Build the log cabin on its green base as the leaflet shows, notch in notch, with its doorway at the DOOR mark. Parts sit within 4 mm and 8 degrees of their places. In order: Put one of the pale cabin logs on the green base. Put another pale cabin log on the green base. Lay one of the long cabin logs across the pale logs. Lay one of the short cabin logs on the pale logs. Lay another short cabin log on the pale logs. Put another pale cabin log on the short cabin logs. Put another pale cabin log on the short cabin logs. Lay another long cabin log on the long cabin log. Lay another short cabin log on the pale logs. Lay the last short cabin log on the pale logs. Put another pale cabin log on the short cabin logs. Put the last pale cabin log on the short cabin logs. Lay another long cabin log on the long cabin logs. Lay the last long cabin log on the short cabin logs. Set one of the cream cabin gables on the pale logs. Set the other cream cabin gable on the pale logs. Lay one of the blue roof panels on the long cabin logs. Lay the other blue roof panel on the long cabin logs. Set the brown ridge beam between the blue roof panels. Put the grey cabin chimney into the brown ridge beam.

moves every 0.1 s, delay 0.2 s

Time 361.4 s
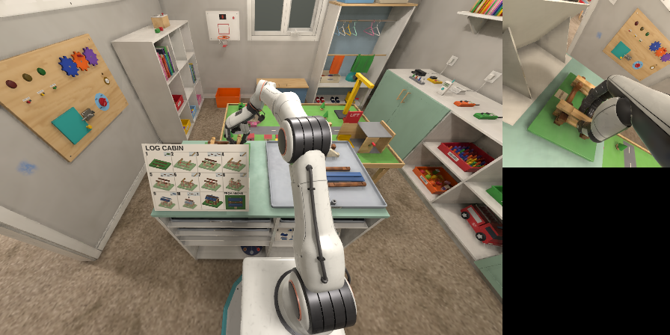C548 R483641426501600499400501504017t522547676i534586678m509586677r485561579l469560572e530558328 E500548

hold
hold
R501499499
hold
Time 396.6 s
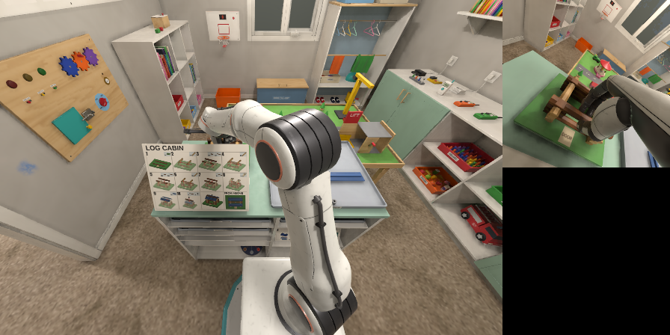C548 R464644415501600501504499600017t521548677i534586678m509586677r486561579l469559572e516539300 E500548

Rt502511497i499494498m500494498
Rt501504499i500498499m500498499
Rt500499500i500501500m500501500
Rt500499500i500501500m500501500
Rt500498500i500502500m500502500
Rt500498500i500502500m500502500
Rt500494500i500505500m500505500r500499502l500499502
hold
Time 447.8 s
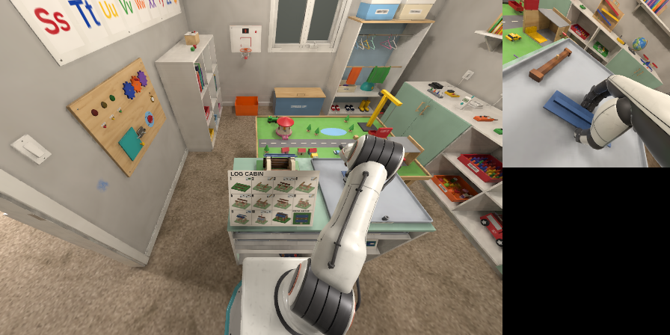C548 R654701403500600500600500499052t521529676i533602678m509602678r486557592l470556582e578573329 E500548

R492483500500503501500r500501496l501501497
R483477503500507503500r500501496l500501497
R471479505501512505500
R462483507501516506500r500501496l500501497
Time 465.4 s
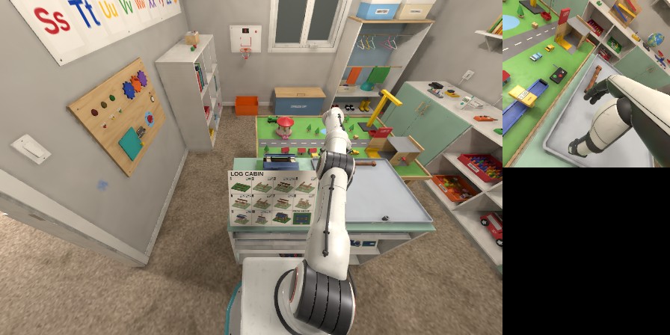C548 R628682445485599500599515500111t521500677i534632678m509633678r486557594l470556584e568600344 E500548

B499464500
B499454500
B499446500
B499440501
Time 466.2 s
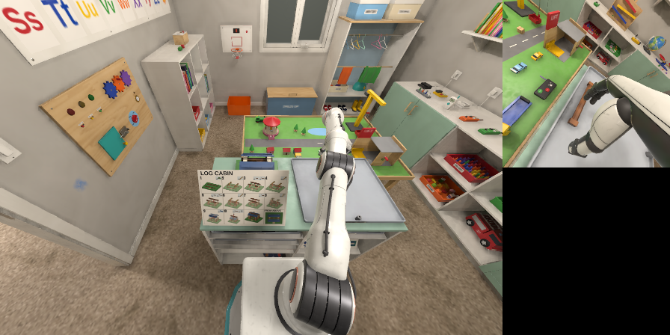C548 R628682445485599500599515499111t521500677i534632678m509633678r486557594l470556584e565600344 E500548

B499450500
B499458500
B499470500
B500481500
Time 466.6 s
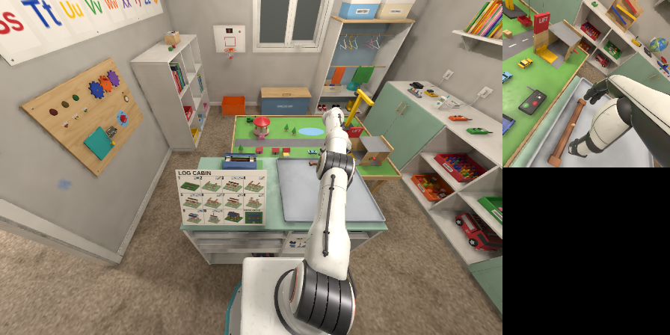C548 R628682445485599500599515500111t521500677i534632678m509633678r486557594l470556584e565600344 E500548

hold
hold
hold
hold
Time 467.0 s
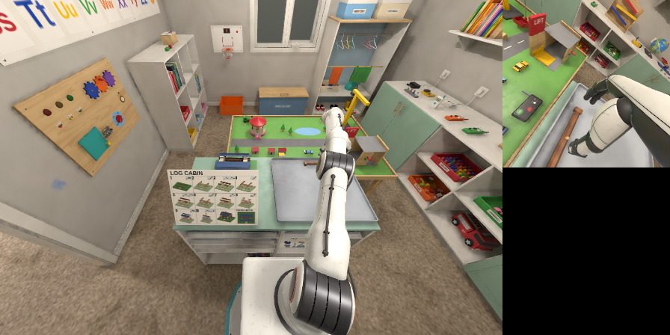C548 R628682445485599500599515500111t521500677i534632678m509633678r486557594l470556584e568600344 E500548

hold
hold
hold
R499507499
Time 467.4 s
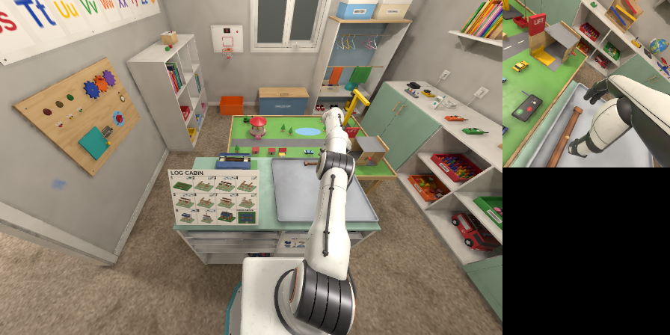C548 R628682445485599500599515499111t521500677i534632678m509633678r486557594l470556584e568600344 E500548

R499515499
R498520499
R499518500
R499518499
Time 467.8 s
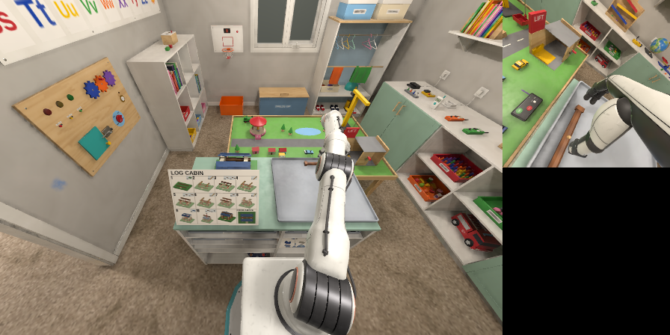C548 R628685445485599500599515499111t521500677i534632678m509633678r486557594l470556584e568602344 E500548

R499517499
R499514499
R499513499
R500507499
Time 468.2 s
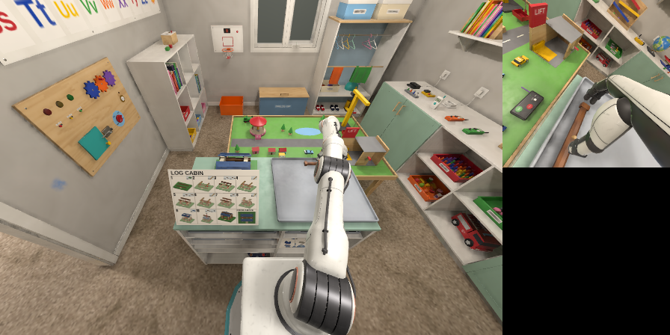C548 R628695445485599500599515499111t521500677i534632678m509633678r486557594l470556584e568607345 E500548

hold
hold
hold
hold
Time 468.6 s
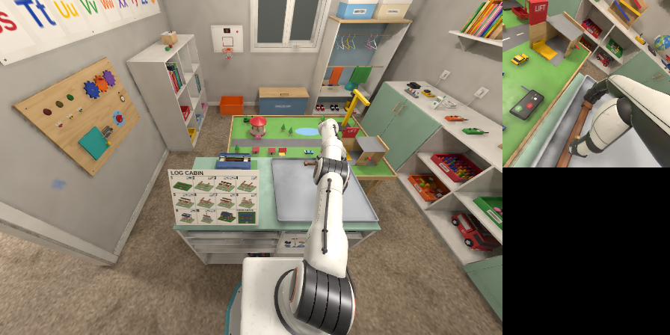C548 R628697446485599500599515499111t521500677i534632678m509633678r486557594l470556584e568609345 E500548

hold
Rt500503500i500496500m500496500
hold
Ri500496500m500495500
Rt500503500i500496500m500495500
Ri500496500m500495500
Rt500498500i500496500m500500499
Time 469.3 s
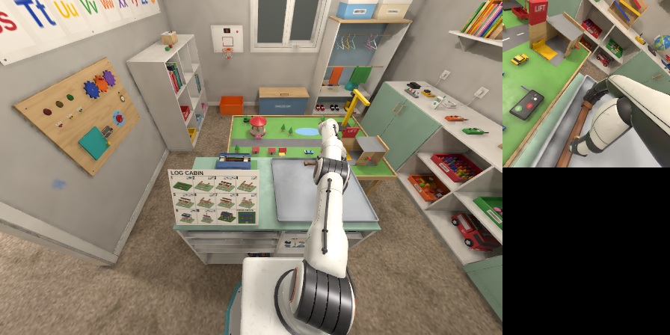C548 R628697446485599500599515499105t521503677i534629678m509629678r486557594l470556584e568609345 E500548

Rt500502500i500499500m500499499
Rt500509500i499498500m500497499r500501497l500500497
Rt500516500i499495500m500493499r500500496
Rm500493500r500500496l501501496
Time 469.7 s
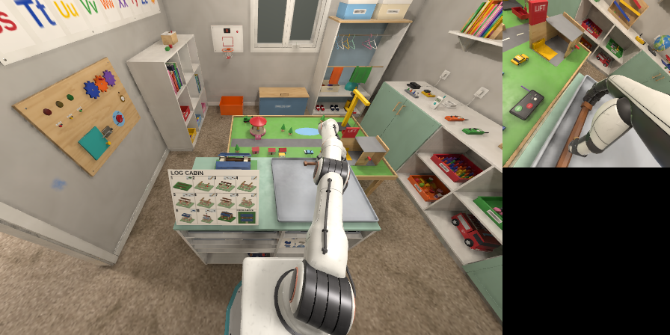C548 R628697446485599500599515499103t521502677i534625678m509626678r486557594l470556584e568609345 E500548

Rt501515500i500491500m500490500r500500496l501501496
Rr500500496
Rr500501496l500501497
Rr500501496l500501497
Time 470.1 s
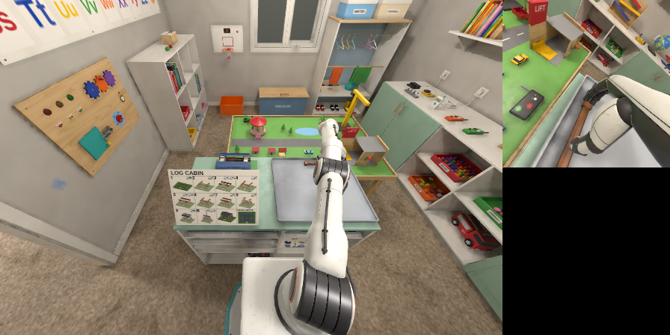C548 R628697446485599500599515499099t521506677i534626678m509626678r486557589l470556579e568609345 E500548

R496493498
R492483498m500492499r499501496l500501497
R481475497
R464475493500500499500
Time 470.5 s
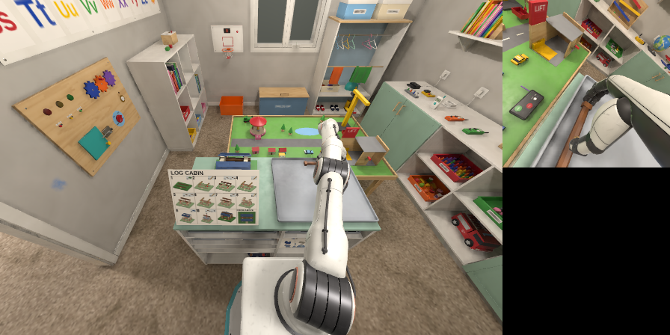C548 R627697445485599500599515499099t522505677i534625678m509625678r486558584l470558576e568607345 E500548

R452477491r500502498l500501498
R449478491
R450480492499501500500
R449480492
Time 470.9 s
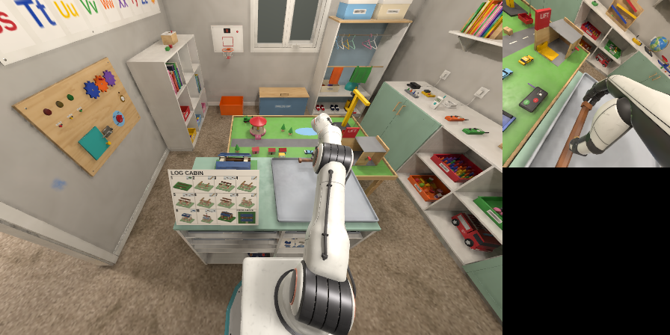C548 R614687444486599501599514500099t522505677i534625678m509625678r486559581l469559573e561588343 E500548

R450480492499500500500
R450479492499500500500
R450479492499500500500
R449479492499500500500
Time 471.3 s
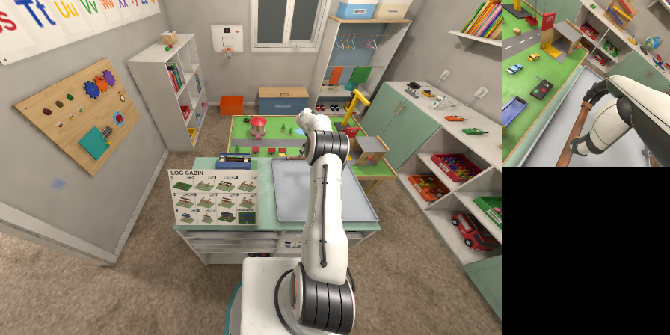C548 R592678441488599501599512499099t522505677i534625678m509625678r486560580l469559572e550574339 E500548

R450480492499500500500
R450480492
R450480492499500500500
R450479492
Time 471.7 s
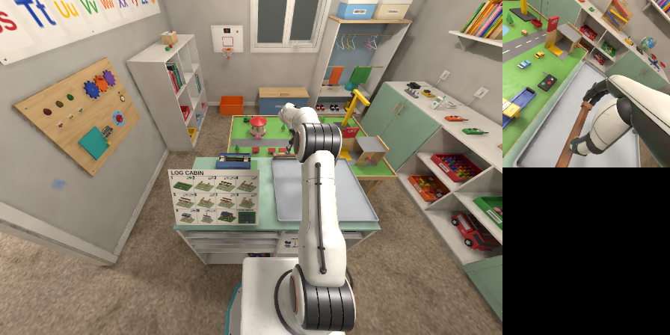C548 R573670438489599501599511499099t522505677i534625678m509625678r486560580l469559572e540566335 E500548

R450479492499500500500
R450480492
R450481493499501500500
R451480493
